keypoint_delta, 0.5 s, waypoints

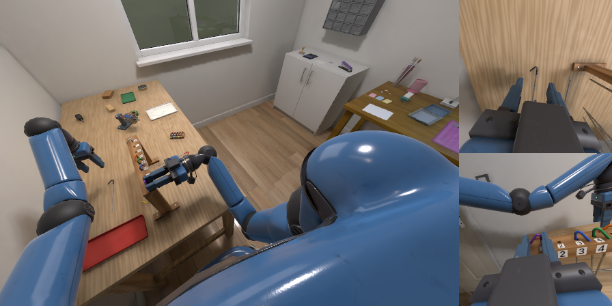R -273 462 257, -84 0 -55, -55 0 84, 26. L -589 545 382, -1 100 6, 92 -2 39, 50. Base. Head -33 50. Camera 1458, 0 77 64, 100 0 0

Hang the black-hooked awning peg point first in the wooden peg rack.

R501499500508501488491502513 L500500500
